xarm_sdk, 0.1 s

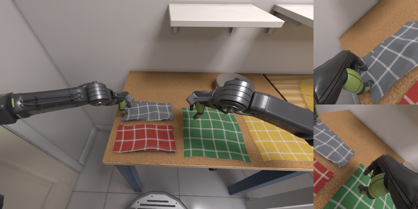R 440 -137 887, -1 8 -100, 99 17 0, 17, tips 15 25 125, 15 69 125, 7 44 74, -10 40 66, -22 39 59. L 504 160 817, -1 -9 -100, -99 17 0, 17, tips 15 -25 124, 15 -70 126, 6 -44 74, -10 -40 66, -22 -39 60. Base. Head 2 48. Camera 101 3 1308, 67 2 -74, 3 -100 0
right.set_servo_cartesian([439.8, -137.1, 887.1, 179.9, -4.7, 99.8])
right.set_gripper_position(149)
right.move_thumb(14.8, 24.6, 124.5)
right.move_index(15.0, 69.2, 125.2)
right.move_middle(6.7, 43.5, 73.9)
right.move_ring(-9.6, 40.1, 65.8)
right.move_little(-21.7, 39.5, 59.3)
left.set_servo_cartesian([503.8, 160.4, 816.5, -179.8, -5.0, -99.9])
left.set_gripper_position(150)
left.move_thumb(14.8, -24.6, 124.2)
left.move_index(15.1, -69.6, 125.5)
left.move_middle(6.4, -43.5, 74.4)
left.move_ring(-10.0, -40.2, 66.1)
left.move_little(-21.6, -39.4, 59.5)
base.move(0.0, 0.0, 0.0)
head.move(2.0, 48.0)

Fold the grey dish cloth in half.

right.set_servo_cartesian([439.9, -137.0, 887.1, 179.9, -4.7, 99.8])
right.set_gripper_position(150)
right.move_thumb(14.7, 24.6, 124.9)
right.move_index(14.6, 70.1, 125.0)
right.move_middle(5.8, 43.7, 73.1)
right.move_ring(-9.7, 40.2, 65.0)
right.move_little(-21.4, 39.7, 58.5)
left.set_servo_cartesian([505.7, 160.4, 815.5, -179.9, -5.0, -99.9])
left.set_gripper_position(158)
left.move_thumb(14.6, -24.3, 124.6)
left.move_index(14.4, -69.0, 125.7)
left.move_middle(6.2, -44.0, 74.2)
left.move_little(-21.8, -39.7, 58.9)
base.move(-0.2, 0.1, 0.0)
head.move(1.9, 47.9)
